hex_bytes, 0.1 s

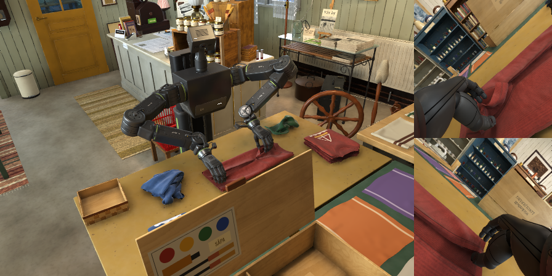R -4 858 1070, 22 91 -35, 50 -41 -76, 32, tips 13 17 104, 17 61 105, 3 61 105, -10 61 102, -23 64 91. L 210 854 1277, 15 96 -23, -53 28 80, 36, tips 13 -15 105, 18 -63 106, 3 -63 105, -10 -63 102, -24 -65 91. Base. Camera 888, -4 52 86, 100 8 0

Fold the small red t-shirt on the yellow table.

8008037F98008008009CA8008008008008008008008008008008008008008008008048007F98008008008DD800800800800800800800800800800800800800800800800800800
